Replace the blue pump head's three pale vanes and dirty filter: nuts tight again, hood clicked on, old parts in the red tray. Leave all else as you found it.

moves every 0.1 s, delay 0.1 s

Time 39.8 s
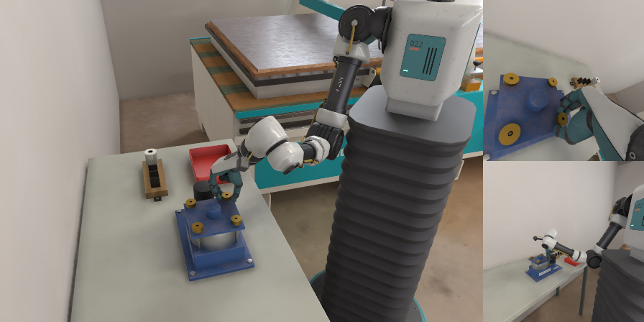C532 R489651452500600500408500540023t515526624i524562625m506565626r490540566l479539559e561635497

Rt502526492i498491497m500488495r500500497l501500497
Ri498490497r500500497l501501497
Rt502522493m499488495r500500497l501501497
R502498501r500500497
Rr500500497l500500498
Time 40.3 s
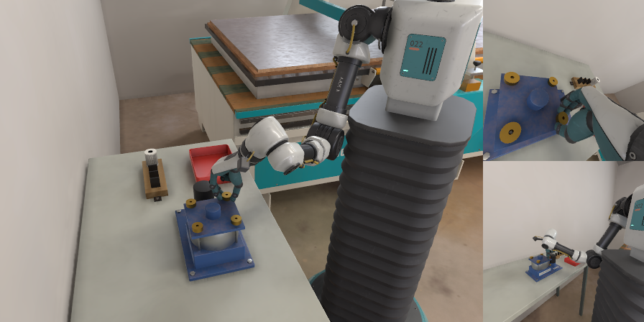C532 R490652451500600500408500540018t515530624i523563625m506564625r490540562l479540555e561635497

hold
Rt502525491i498488496m500486494r500501497l500500498
R502499501500495500500t502522492i499489496m500488495l500501498
R502499501500475500500t502525491i499488496m500486494r500501498l500501498
R501498501500455500500t501522492i499489496m500488495r500501498
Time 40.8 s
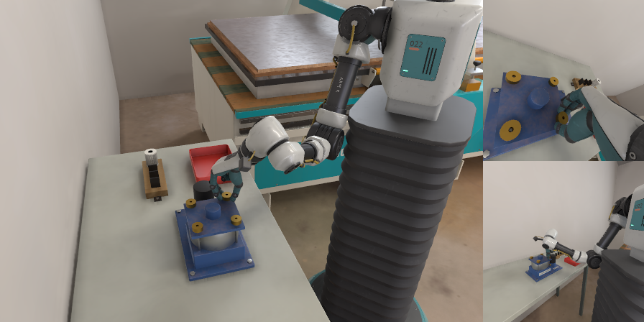C532 R490652452500600501403500525017t516531624i524562625m505564625r490541558l478541552e562637500

R501498501499446500500t500523492m501487495l500501499
R501498500499444500500t500526490i497488496m500486494r499501499
R500498500500446500500t501529488i497487495m500485493r499502499
R500498499500448500500t501531487i497486495m500484493
R501498499499449500500
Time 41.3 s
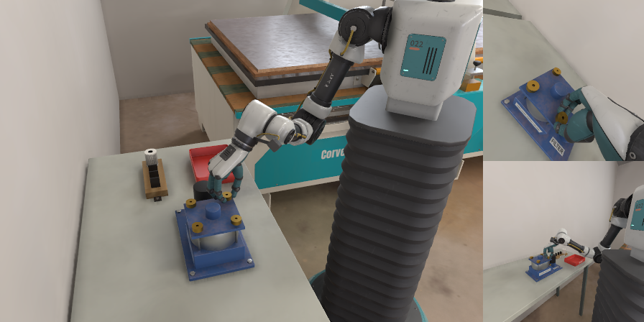C532 R490652452500600501420501440017t517531624i524562624m505563625r490543556l478542551e552637524

R501498499499449500500t499531487m500485493
R501499499499449499500
R501499498499450499500
R500498498499452499500
R500498498500452499500
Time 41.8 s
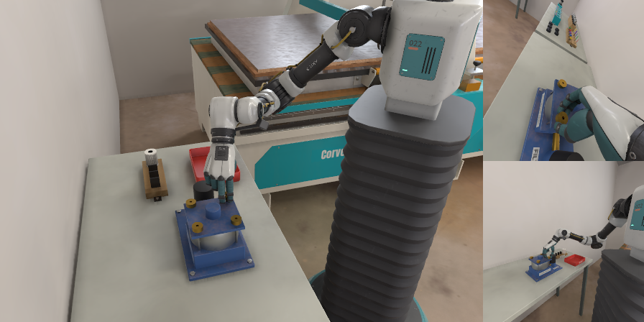C532 R490652452500600501502501400017t516530624i524561625m506563625r490543556l478542551e529619544

R500499498500451500500
R500499498499448500500
R501498498499450499500t499523492i498491497m500489496
R501498497500470499500t499507498i499497499m500497499
R501498497500495499500t500499500i500501500m500501500
